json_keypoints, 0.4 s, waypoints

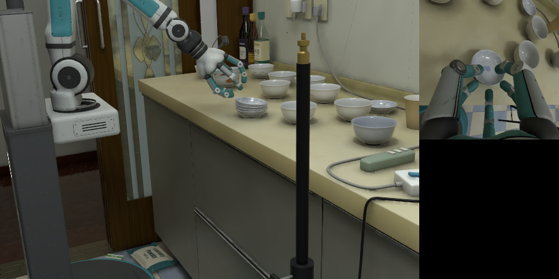R 529 -177 361, 63 -24 -73, -56 -80 -21, 46, tips 0 -31 146, 30 -10 146, 18 25 147, -19 25 146, -29 -10 146. Base. Camera -220 -1626 695, 39 87 -30, 91 -42 -5
{"arm": {"points": [452.6, -147.3, 449.6, 547.1, -149.9, 368.6, 510.2, -203.1, 354.4], "thumb": [0.0, -30.8, 146.2], "index": [29.5, -9.6, 146.4], "middle": [18.2, 25.0, 146.5], "ring": [-18.7, 25.4, 146.4], "little": [-29.2, -9.8, 146.3]}, "base": [0.0, 0.0, 0.000]}

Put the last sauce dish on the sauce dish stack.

{"arm": {"points": [452.1, -147.6, 451.8, 547.3, -150.5, 371.7, 510.6, -203.6, 357.3], "index": [28.8, -9.2, 146.4], "middle": [17.9, 24.7, 146.5], "ring": [-18.7, 25.3, 146.4], "little": [-28.9, -9.7, 146.4]}}
